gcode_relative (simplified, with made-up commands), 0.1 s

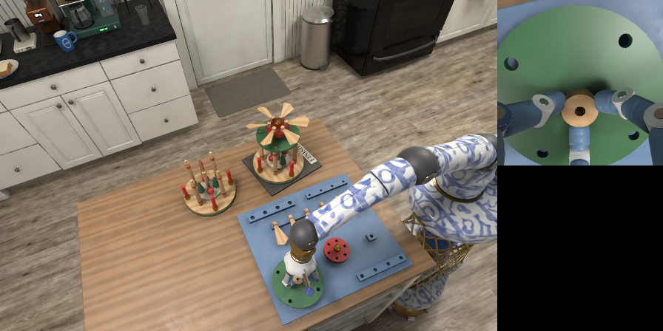R 704 48 48, 8 8 -99, 72 -69 0, 24, tips 0 -22 146, 19 11 146, -14 7 146. Base. Camera 890 312 1033, -18 -59 -79, -92 39 -8

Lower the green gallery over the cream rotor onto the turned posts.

G91 G1 X0.0 Y0.0 Z0.0 A0.0 B0.0 C0.0 S7.9
